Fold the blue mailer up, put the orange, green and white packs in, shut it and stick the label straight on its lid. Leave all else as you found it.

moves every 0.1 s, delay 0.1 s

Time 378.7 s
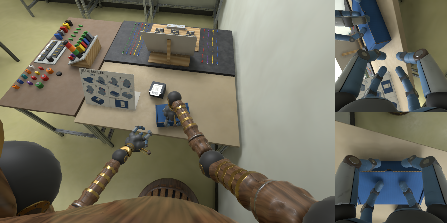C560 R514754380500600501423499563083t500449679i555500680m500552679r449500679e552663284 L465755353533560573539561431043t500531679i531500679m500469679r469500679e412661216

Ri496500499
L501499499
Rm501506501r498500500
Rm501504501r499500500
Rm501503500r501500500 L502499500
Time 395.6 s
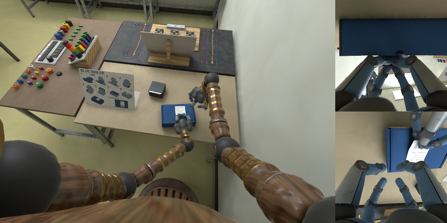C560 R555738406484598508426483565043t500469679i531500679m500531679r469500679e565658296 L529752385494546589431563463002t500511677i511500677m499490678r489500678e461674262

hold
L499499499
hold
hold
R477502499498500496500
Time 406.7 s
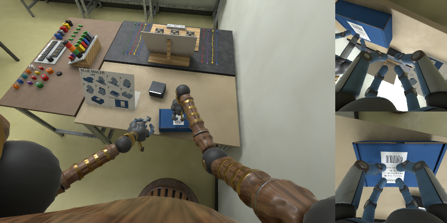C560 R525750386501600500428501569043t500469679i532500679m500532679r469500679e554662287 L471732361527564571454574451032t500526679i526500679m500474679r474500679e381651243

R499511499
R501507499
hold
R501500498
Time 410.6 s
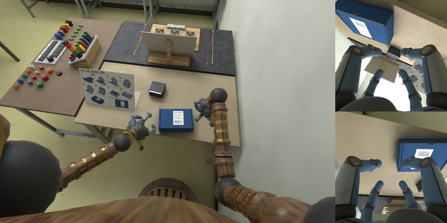C560 R563723377496598521428483567075t500453679i547500679m500547679r453500679e567672259 L471727361527564571454574451074t500547679i547500679m500453678r453500679e379649244

hold
hold
hold
hold
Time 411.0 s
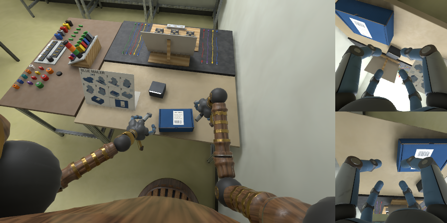C560 R563723377496598521428483567075t500453679i547500679m500547679r453500679e567672259 L471727361527564571454574451074t500547679i547500679m500453678r453500679e379649244

hold
hold
hold
hold
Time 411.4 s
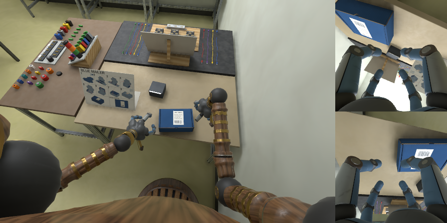C560 R563723377496598521428483567075t500453679i547500679m500547679r453500679e567672259 L471727361527564571454574451074t500547679i547500679m500453678r453500679e379649244

done
